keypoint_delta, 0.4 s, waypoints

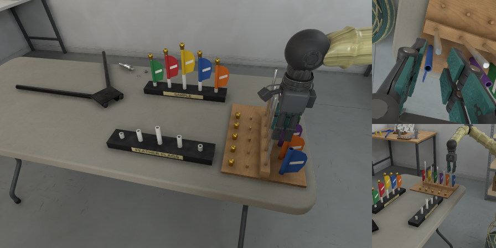R 247 452 470, 0 100 0, 25 0 97, 30. Camera 1394, -3 66 75, 100 5 0

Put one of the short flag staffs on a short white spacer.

R500531501500501500500501500
